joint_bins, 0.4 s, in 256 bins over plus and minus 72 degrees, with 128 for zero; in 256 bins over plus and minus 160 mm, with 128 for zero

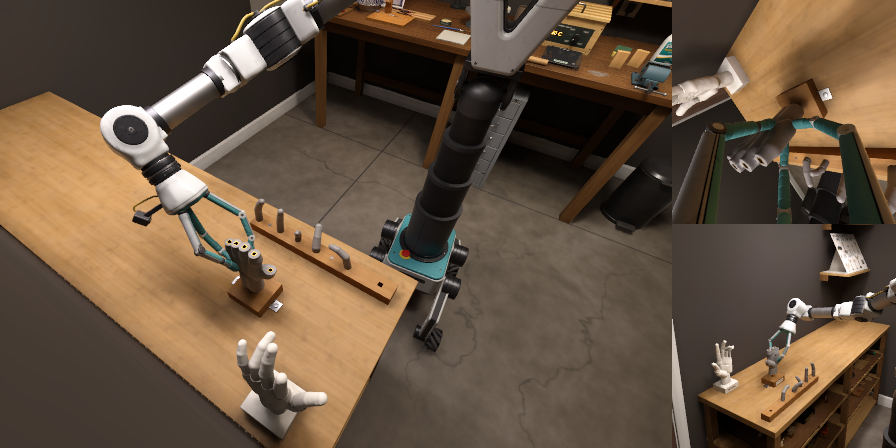R joints 47 44 -38 41 -86 85 -44, 624 -340 115, 7 61 -79, -90 -30 -32, 28, tips 0 -20 198, 16 11 198, -19 11 199. Torso joints 449. Base. Camera 871 -26 653, -60 -25 -76, -43 90 3

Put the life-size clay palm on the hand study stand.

128 127 128 126 128 128 127 19 128 128 128 128 128 128 128 128 128 128 128 128 128
